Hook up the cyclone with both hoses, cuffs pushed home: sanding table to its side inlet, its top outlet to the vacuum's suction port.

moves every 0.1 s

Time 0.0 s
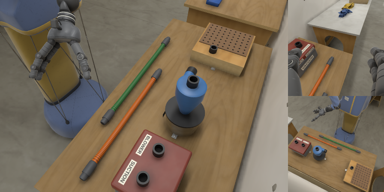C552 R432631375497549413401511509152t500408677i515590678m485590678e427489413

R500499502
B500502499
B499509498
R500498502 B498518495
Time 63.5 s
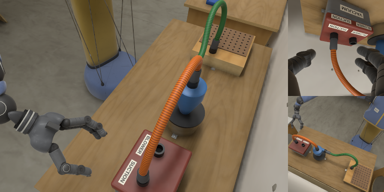C552 R461650316576563487518499598094t500441676i515558678m485558678e354577435

R490486507
hold
hold
hold
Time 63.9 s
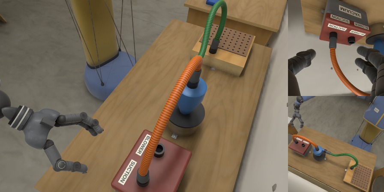C552 R460648317576564487518499598094t500441676i515558678m485558678e351575436

hold
hold
R500497502
R500496502
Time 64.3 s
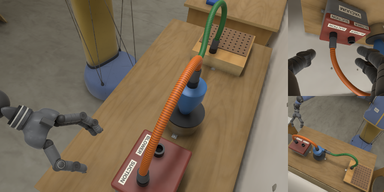C552 R460648317576564487518499598094t500441676i515558678m485558678e351575436

hold
hold
hold
hold
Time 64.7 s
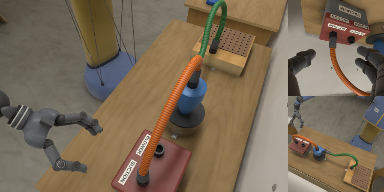C552 R460647317576564487518499598094t500441676i515558678m485558678e351574436

hold
hold
hold
hold
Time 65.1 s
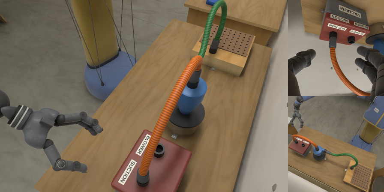C552 R460647317576564487518499598094t500441676i515558678m485558678e351574436

done
